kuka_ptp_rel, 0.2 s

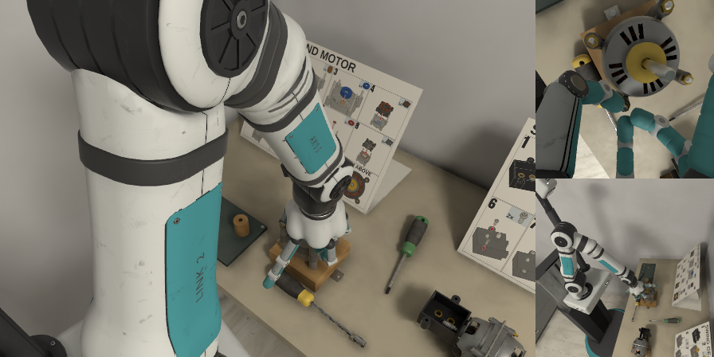R joints -23 12 140 22 19 70, 402 179 130, 13 18 -98, 41 -91 -12, 12, tips 0 -15 133, 113 -36 129, 8 11 133, -8 12 133, -110 -36 132. Torso joints 688. Base. Camera 70 -178 817, 39 57 -73, 79 -61 -6

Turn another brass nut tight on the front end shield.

PTP_REL {A1 -0.05, A2 0.89, A3 0.04, A4 1.08, A5 -0.88, A6 -1.09}
GRIP(12.1)
